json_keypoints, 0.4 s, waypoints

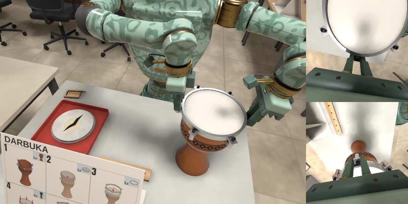R 484 114 311, 0 15 -99, -100 -1 0, 20. L 482 329 310, -1 -14 -99, -100 -1 1, 20. Base. Camera 895 109 732, -68 -12 -72, -23 97 5
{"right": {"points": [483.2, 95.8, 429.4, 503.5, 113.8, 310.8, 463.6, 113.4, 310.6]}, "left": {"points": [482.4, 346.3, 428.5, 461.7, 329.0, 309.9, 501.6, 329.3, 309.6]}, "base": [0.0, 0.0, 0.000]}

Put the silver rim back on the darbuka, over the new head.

{"right": {"points": [482.7, 96.3, 428.4, 512.2, 114.4, 309.7, 452.3, 113.6, 309.8]}, "left": {"points": [481.7, 347.0, 427.5, 450.7, 329.4, 309.0, 510.6, 329.7, 308.5]}, "base": [0.0, 0.4, 0.000]}
